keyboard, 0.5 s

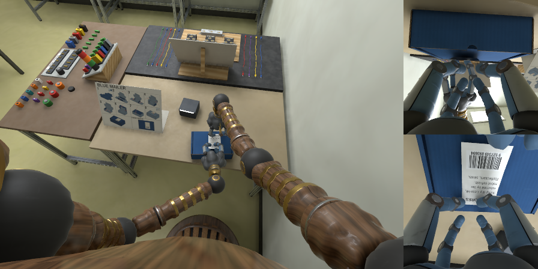R 95 1015 608, 0 100 0, -74 0 67, 45, tips 0 -30 178, 30 0 179, -1 34 180, -35 1 180. L 61 974 473, -1 49 87, -67 65 -37, 30, tips 0 28 179, 27 -1 178, 0 -22 179, -21 0 178. Base. Camera 1112, 0 87 50, 100 0 0

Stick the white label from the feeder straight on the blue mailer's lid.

R> d1 r10 s12 thumb 0 2 -1 middle 1 -2 -1 ring 4 0 -1 L> a107 r24 s17 k8 e3 l11 thumb 0 -3 0 index -2 1 1 middle 0 -4 0 ring -5 0 1
